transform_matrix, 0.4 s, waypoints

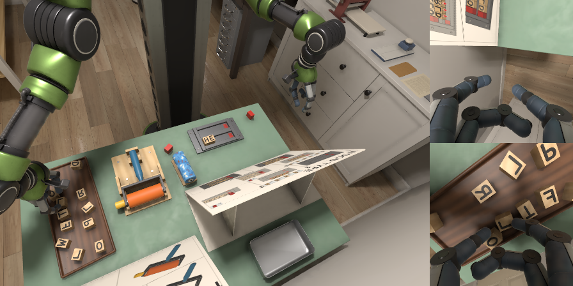R 386 -525 40, 3 0 -100, 93 -38 3, 8, tips 0 -24 145, 12 23 146, -12 -22 98. L 390 281 147, 48 7 -88, -88 2 -48, 8, tips 0 24 146, 12 -23 147, -12 21 97. Base. Camera 726 -272 719, -44 30 -85, 40 91 12
right matrix: 0.375 0.926 0.031 0.386 0.927 -0.375 -0.003 -0.525 0.009 0.030 -1.000 0.040; gripper: 0.008; thumb: 0.000 -0.024 0.145; index: 0.012 0.023 0.146; middle: -0.012 -0.022 0.098
left matrix: 0.018 -0.879 0.476 0.390 -0.997 0.018 0.072 0.281 -0.072 -0.476 -0.877 0.147; gripper: 0.008; thumb: 0.000 0.024 0.146; index: 0.012 -0.023 0.147; middle: -0.012 0.021 0.097
base: 0.000 0.000 0.000

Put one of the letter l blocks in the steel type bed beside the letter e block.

right matrix: 0.375 0.926 0.031 0.375 0.927 -0.375 -0.003 -0.525 0.009 0.030 -1.000 0.040; gripper: 0.007
left matrix: 0.018 -0.879 0.476 0.390 -0.997 0.018 0.072 0.281 -0.072 -0.476 -0.876 0.147; gripper: 0.007; thumb: 0.000 0.025 0.146
